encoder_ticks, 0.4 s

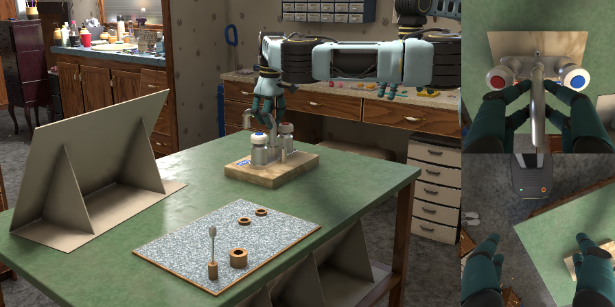R joints 101 7 -82 101 102 -97 5, 343 61 1085, 0 0 -100, 0 100 0, 112, tips 19 -66 131, 19 66 131, -19 66 131, -19 -66 131. L joints 88 48 -88 71 -94 88 137, 580 338 984, 5 3 -100, -41 91 0, 14, tips 19 14 130, 19 -16 131, -19 -5 128, -19 5 127. Torso joints 719. Base. Camera -618 1008 1356, 86 -40 -32, -43 -90 -3
3196,2131,1115,3198,3213,944,2108,112,19,-66,131,19,66,131,-19,66,131,-19,-66,131,3055,2597,1050,2857,976,3053,3608,14,19,14,130,19,-16,131,-19,-5,128,-19,5,127,719,0,0,2048

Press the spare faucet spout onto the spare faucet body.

3195,2129,1114,3192,3213,944,2105,112,19,-66,131,19,66,131,-19,66,131,-19,-66,131,3040,2593,1046,2848,971,3036,3604,0,19,-12,117,19,24,104,-19,24,107,-19,-23,107,719,0,0,2048
